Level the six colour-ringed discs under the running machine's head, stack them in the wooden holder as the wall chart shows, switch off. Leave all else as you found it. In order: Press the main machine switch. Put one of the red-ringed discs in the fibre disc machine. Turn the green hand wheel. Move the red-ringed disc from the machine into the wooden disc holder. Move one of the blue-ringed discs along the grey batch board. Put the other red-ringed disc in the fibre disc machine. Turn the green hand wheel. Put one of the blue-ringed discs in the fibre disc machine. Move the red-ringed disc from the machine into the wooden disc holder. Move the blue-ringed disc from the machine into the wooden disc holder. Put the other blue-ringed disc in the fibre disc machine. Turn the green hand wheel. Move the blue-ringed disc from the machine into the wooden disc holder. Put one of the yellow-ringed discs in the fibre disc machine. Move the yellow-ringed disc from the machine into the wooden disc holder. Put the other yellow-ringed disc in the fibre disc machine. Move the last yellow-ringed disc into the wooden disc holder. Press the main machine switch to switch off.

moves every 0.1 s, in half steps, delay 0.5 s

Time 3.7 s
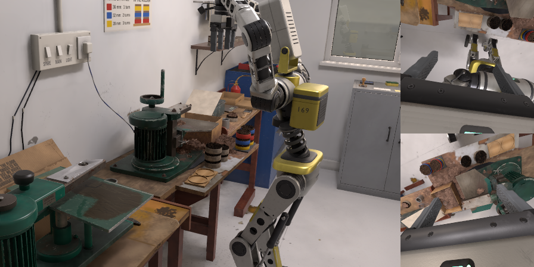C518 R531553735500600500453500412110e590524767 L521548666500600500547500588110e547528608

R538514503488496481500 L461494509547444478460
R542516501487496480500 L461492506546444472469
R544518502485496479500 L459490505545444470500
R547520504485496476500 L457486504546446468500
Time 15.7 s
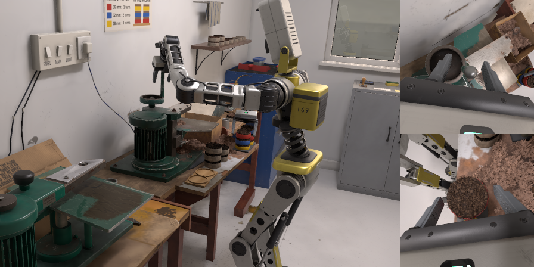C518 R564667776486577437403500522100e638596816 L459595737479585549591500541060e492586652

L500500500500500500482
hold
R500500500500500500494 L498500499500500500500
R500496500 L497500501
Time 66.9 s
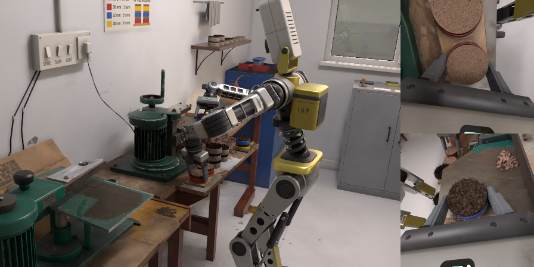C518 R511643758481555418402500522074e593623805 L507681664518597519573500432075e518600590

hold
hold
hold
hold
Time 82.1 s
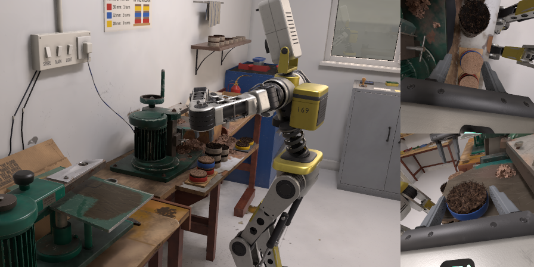C518 R511642757478517404402500522084e594635797 L511641693511594531590504456060e505598604

R436500519502526501500e482494498 L452418545508472498500
R430500524500528500500e479492499 L441426548507474500500
R433500526500528500500 L434432548507474500500
R435500532500530500500 L427438548507472500500
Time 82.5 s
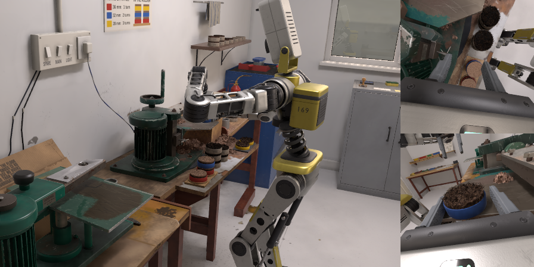C518 R508642757474499403403500526084e592639793 L504620702505593538597504476060e500591612

R434500536501530498500 L422444548507472500500
R435500539501530498500 L422446548507474500500
R447500535500526500500 L422446548507474500500e494464553
R494500501500504500500 L421450549509472501500
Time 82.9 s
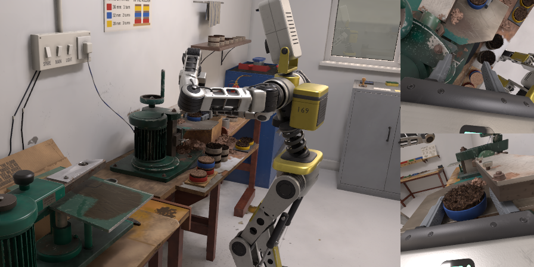C518 R494642762455500411411500545084e588638792 L492603712498590543600504497060e495585623

R544500464500480500500 L425462552509470501500
R569502451500468500500 L438506556509470501500
R574502455500466500500 L454546554509472501500
R575500457500466500500 L472550537504482500500
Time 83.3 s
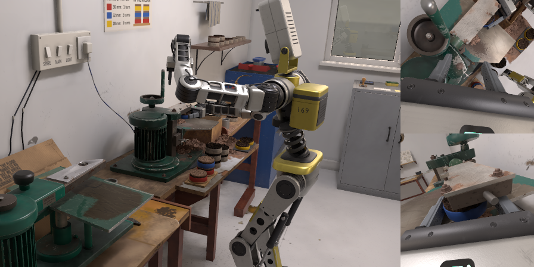C518 R480642770437500422422500563084e583636790 L475591723490588546598502517060e493578636

R576500463500466500500 L487532520502494501460
R577498468500468500500e525500513 L497516508502500501460
R573500475500472500500 L499506502500500500467
R546500487500484500500 L500500500500500500500
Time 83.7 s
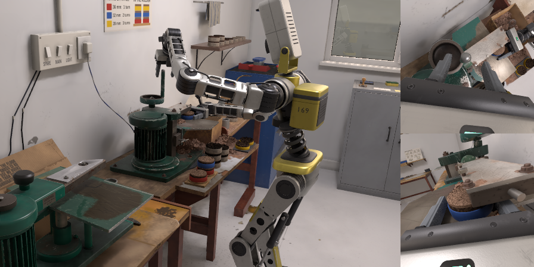C518 R493642762453500411411500547084e588638791 L461591734480585548592500539060e492577647

R517500496500494500500 L500500500
hold
R498500499
hold
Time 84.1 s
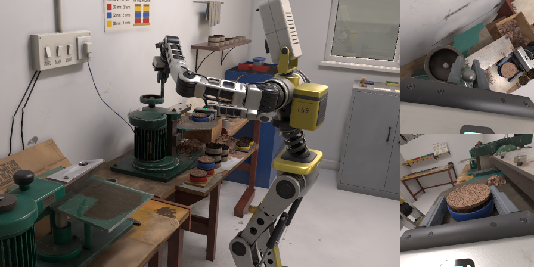C518 R509642754475500403403500525084e593639793 L460595737478585548591500541017e492579648

hold
hold
hold
hold
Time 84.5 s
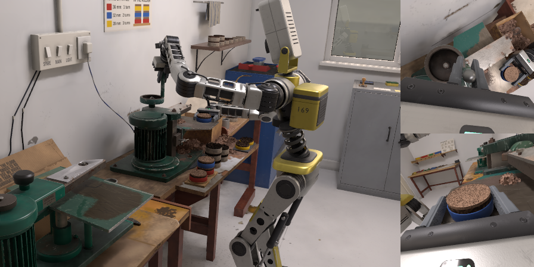C518 R511642754478500402402500522084e594639793 L460595737478585548591500541017e492579648

hold
hold
hold
hold
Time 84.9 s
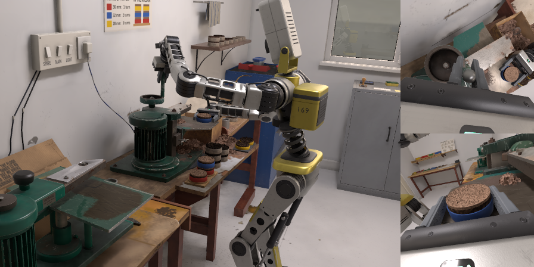C518 R511642754478500403403500522084e594639793 L460595737478585548591500541017e492579648

hold
hold
hold
hold
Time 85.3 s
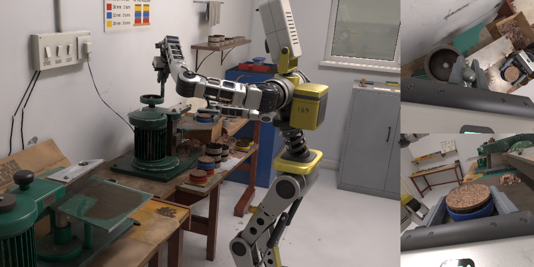C518 R511642754478500403403500522084e594639793 L460595737478585548591500541017e492579648

hold
hold
R505474529514500497516 L489500514
R515452555528500494500 L477500528
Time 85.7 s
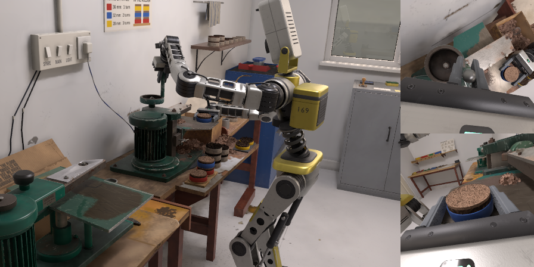C518 R511642754478500403403500522084e594639793 L460595737478585548591500541017e492579648

R546470555532500494500 L459500535
R576502541530500493500 L444500533
R592516535531500492500 L432500514
R597518531531500492500 L426500493
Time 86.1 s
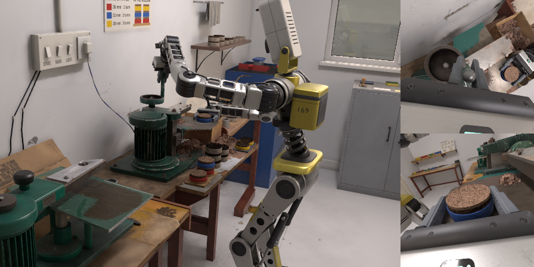C518 R512640756478504403402500522093e595638795 L459595738478585548591500541017e492579649

R598518529530498493500 L427500470
R596520528530498493500 L431500449
R590530526531498492500 L444500431
R587542527531498492500 L463500424e490502449
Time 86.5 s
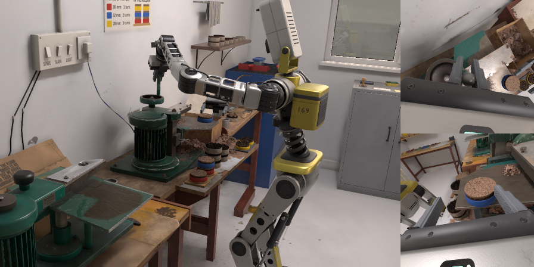C518 R527638767478529407403500523100e609630806 L451595746478585548591501541017e494577660

R574562528533500493500 L485500427
R560582529533500493500 L503500428
R549592527530500493500 L520500435
R543588522528500494500 L536500443
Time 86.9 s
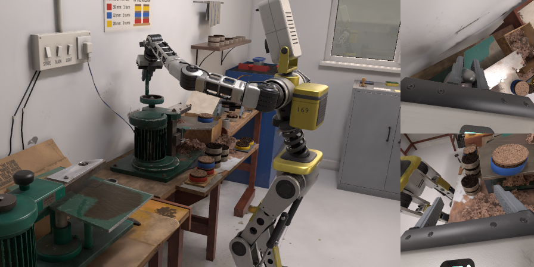C518 R548643773481551416403500522100e630619811 L438595740478585548591500541017e494576662

R527554513519498496500 L553500458
R511516505 L564500474
L573500497
L577500521
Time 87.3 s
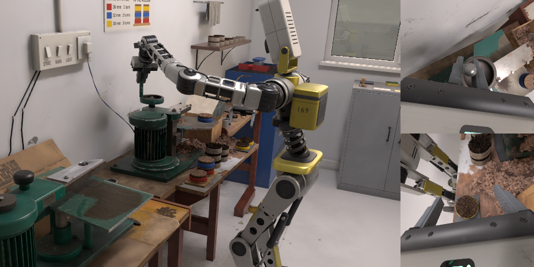C518 R562660780484571431403500523100e642610812 L438595726477585548591500542017e492578648

L573500546
R502502504 L566500568e497492527
R501504506 L546500581
L520500577
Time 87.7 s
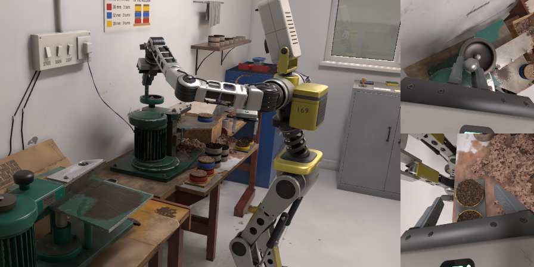C518 R565667781486577438402500522100e643609812 L448595717476585548590500544017e493581635

R497502501 L502500563
L493500552
L490500539
L490500527502502501540
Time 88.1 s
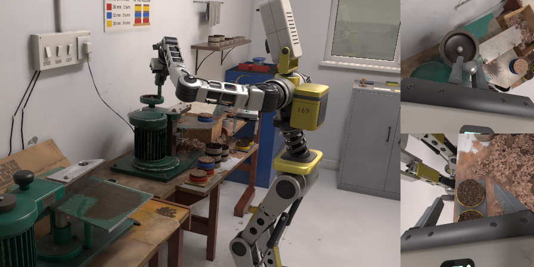C518 R566667781486577438402500522100e644609812 L460595726478585547591500542017e492580639

L492500516502502501540
L497500505500502500525
L500500500
L503496495
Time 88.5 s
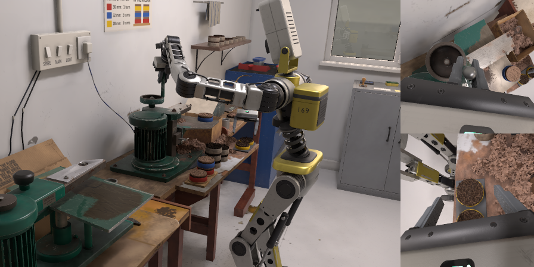C518 R566667781486577437402500522100e644609812 L460595736478585547591500542017e492579648

L517480466
L536466435500500500540
L562486444496506500500
L585518474492514497500e503500462
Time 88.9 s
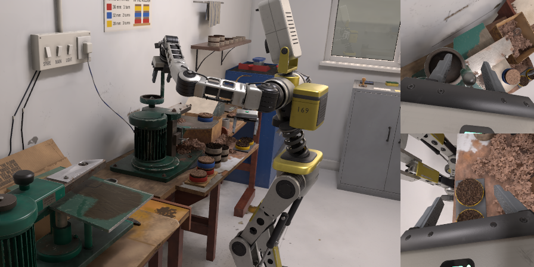C518 R565667782486577437402500522100e644609812 L459595738478585548591500541060e492579650

L595534492490516496500e501504479
L596536495488516497500
L591542506488516497500
R500500500 L586548521488518497500
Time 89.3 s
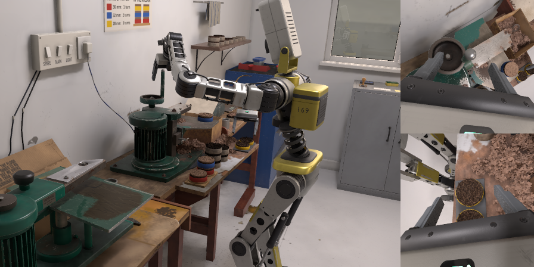C518 R565667781486577437402500522100e644609812 L467591728479585548592501539100e492578640

L572554539486518496500
L559556552486518496500
L549556564489518498500
L540556571490516496500
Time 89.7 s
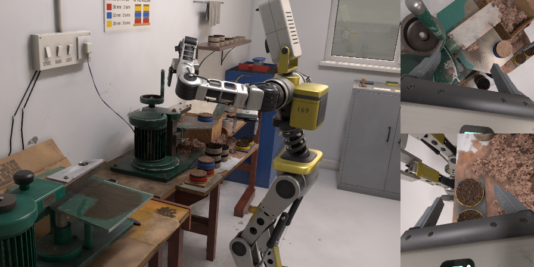C518 R565667781486577437402500522100e643609812 L487599728486589543596502528100e492580639

L535558572490516496500e511512580
L534556574491516499500
L535554572491514499500
L534552566491514499500
